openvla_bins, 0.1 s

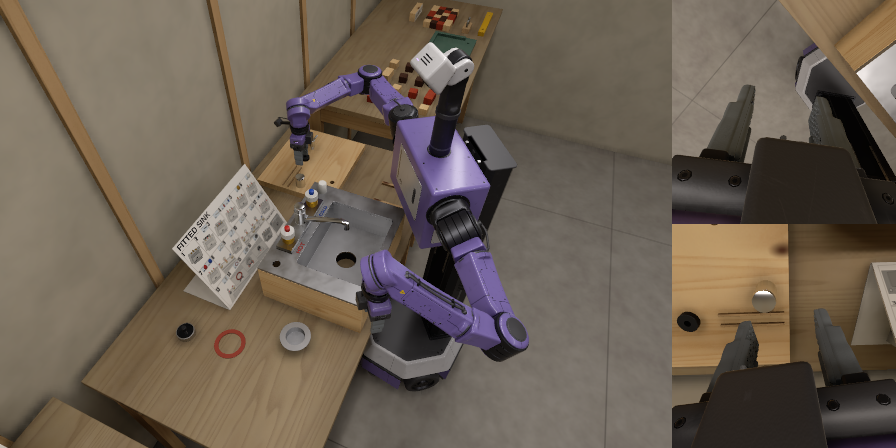R -130 -256 1676, 0 66 75, -25 73 -63, 53. L 94 237 1111, 0 65 76, -20 -74 64, 51. Base. Camera 1323, 0 -65 -76

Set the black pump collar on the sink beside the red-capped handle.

127 120 145 128 107 104 143 128 128 128 128 128 128 138 128 128 128
